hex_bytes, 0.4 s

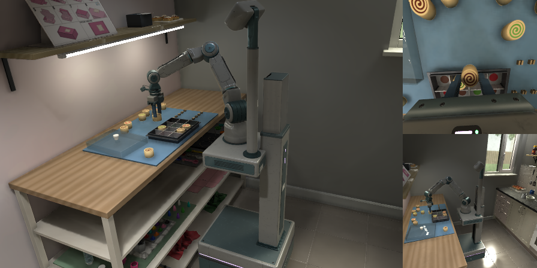R -299 671 1846, -1 100 0, 41 0 91, 42. Base. Camera 781, -2 40 91, 100 6 0

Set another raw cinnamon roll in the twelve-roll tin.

3B165C816800800800A0C800800800
